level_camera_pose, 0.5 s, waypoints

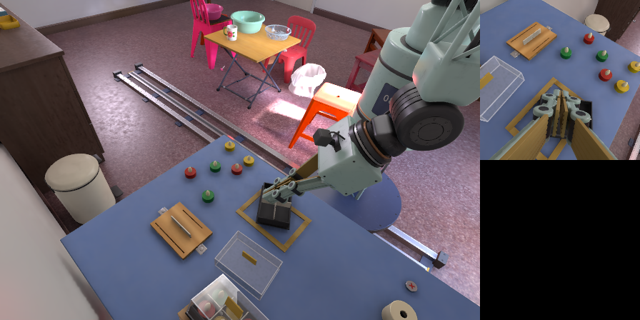R 109 511 380, -57 81 12, 19 -1 98, 0. Camera 588, 4 72 69, 100 -6 0
R527628345443581512519499598000

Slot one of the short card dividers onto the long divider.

R527630345443582511519500598000
